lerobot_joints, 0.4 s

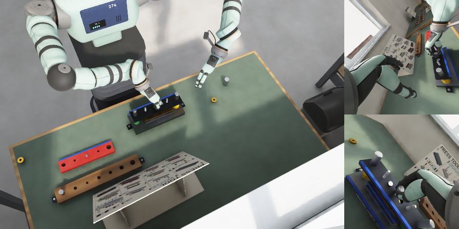R joints 96 25 -101 108 63 -76 131, 420 67 111, 2 8 -100, 97 26 4, 1, tips 13 32 104, 20 49 105, 5 42 103. L joints 73 89 -68 109 135 -49 -15, 470 250 264, 4 -17 -99, -59 79 -16, 69, tips 13 2 105, 20 -80 105, 5 -81 105. Torso joints 324. Base. Camera 976 -177 1229, -39 23 -89, 44 90 4
{"right_j1.pos": 96.2, "right_j2.pos": 25.0, "right_j3.pos": -100.9, "right_j4.pos": 108.3, "right_j5.pos": 62.8, "right_j6.pos": -75.6, "right_j7.pos": 131.0, "right_grip.pos": 2, "right_thumb_x.pos": 12.9, "right_thumb_y.pos": 31.6, "right_thumb_z.pos": 103.9, "right_index_x.pos": 19.5, "right_index_y.pos": 48.5, "right_index_z.pos": 105.3, "right_middle_x.pos": 4.7, "right_middle_y.pos": 42.3, "right_middle_z.pos": 103.2, "left_j1.pos": 72.8, "left_j2.pos": 88.7, "left_j3.pos": -68.3, "left_j4.pos": 108.5, "left_j5.pos": 134.6, "left_j6.pos": -49.3, "left_j7.pos": -14.5, "left_grip.pos": 86, "left_thumb_x.pos": 12.6, "left_thumb_y.pos": 1.7, "left_thumb_z.pos": 104.7, "left_index_x.pos": 20.0, "left_index_y.pos": -80.0, "left_index_z.pos": 105.3, "left_middle_x.pos": 5.2, "left_middle_y.pos": -80.6, "left_middle_z.pos": 105.4, "t1.pos": 324.4, "forward.pos": 0.0, "left.pos": 0.0, "turn_left.pos": 0.0}

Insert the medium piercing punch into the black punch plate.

{"right_j1.pos": 95.4, "right_j2.pos": 24.7, "right_j3.pos": -101.1, "right_j4.pos": 107.5, "right_j5.pos": 62.0, "right_j6.pos": -75.2, "right_j7.pos": 130.7, "right_grip.pos": 0, "right_thumb_x.pos": 13.7, "right_thumb_y.pos": 39.1, "right_thumb_z.pos": 101.6, "right_index_x.pos": 18.4, "right_index_y.pos": 41.1, "right_index_z.pos": 102.8, "right_middle_x.pos": 4.8, "right_middle_y.pos": 41.7, "right_middle_z.pos": 102.8, "left_j1.pos": 72.8, "left_j2.pos": 88.7, "left_j3.pos": -68.3, "left_j4.pos": 108.5, "left_j5.pos": 134.6, "left_j6.pos": -49.3, "left_j7.pos": -14.5, "left_grip.pos": 86, "left_thumb_x.pos": 12.4, "left_thumb_y.pos": 2.6, "left_thumb_z.pos": 104.9, "left_index_x.pos": 20.0, "left_index_y.pos": -81.0, "left_index_z.pos": 105.4, "left_middle_x.pos": 5.1, "left_middle_y.pos": -80.4, "left_middle_z.pos": 105.4, "t1.pos": 324.4, "forward.pos": 0.1, "left.pos": 0.0, "turn_left.pos": 0.0}
